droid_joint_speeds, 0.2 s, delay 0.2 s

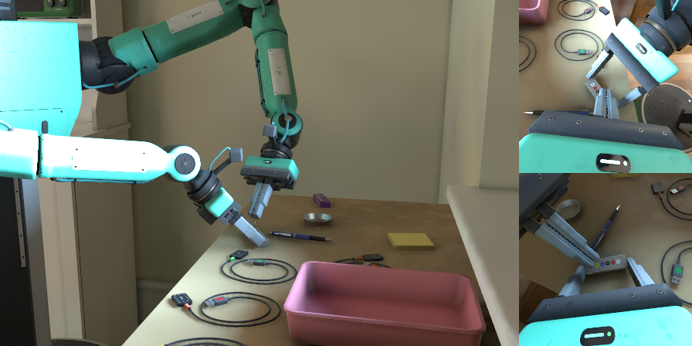R joints 73 -15 -96 65 -113 39 -167, 546 374 21, 19 66 -72, 96 -28 0, 80. L joints -41 123 -3 108 13 25 64, 531 393 57, 36 -60 -72, -87 -50 -1, 1. Torso joints 562. Camera 1492 -207 392, -82 52 -22, 54 84 0

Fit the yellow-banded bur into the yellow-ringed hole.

[0.00, 0.00, 0.00, 0.00, 0.00, 0.00, 0.00, 0.37, -0.07, -0.02, 0.05, -0.03, 0.00, -0.01, -0.02, 1.00, 0.000]
